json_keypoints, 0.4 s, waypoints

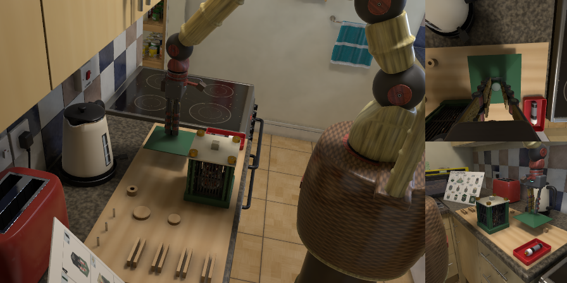R 657 41 1039, 1 1 -100, 26 -97 0, 24. Camera 115 1074 1738, 30 -79 -54, -90 -42 11
{"arm": {"points": [655.2, 40.5, 1158.6, 650.8, 62.5, 1038.7, 662.3, 20.3, 1038.5]}}

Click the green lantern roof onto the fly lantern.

{"arm": {"points": [557.5, -6.1, 1264.7, 554.5, 9.9, 1144.7, 562.9, -21.2, 1144.7]}}
